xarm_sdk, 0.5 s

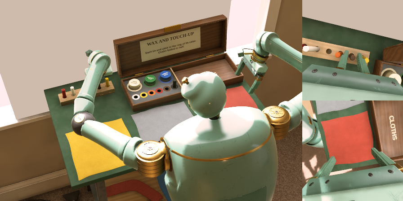R 443 -283 936, 0 34 -94, 100 1 1, 110. L 734 291 866, 42 1 -91, 1 -100 -1, 27. Base. Camera -763 533 2272, 66 -22 -72, -33 -94 -2
right.set_servo_cartesian([443.1, -282.8, 935.7, 179.5, -20.0, 90.8])
right.set_gripper_position(850)
left.set_servo_cartesian([733.8, 291.2, 865.7, -179.4, -24.8, 0.3])
left.set_gripper_position(207)
base.move(0.0, 0.0, 0.0)

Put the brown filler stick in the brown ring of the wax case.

right.set_servo_cartesian([443.2, -282.9, 935.6, 179.5, -20.0, 90.8])
left.set_servo_cartesian([733.1, 290.3, 859.9, -179.4, -24.8, 0.2])
left.set_gripper_position(60)
base.move(0.0, 0.1, 0.0)
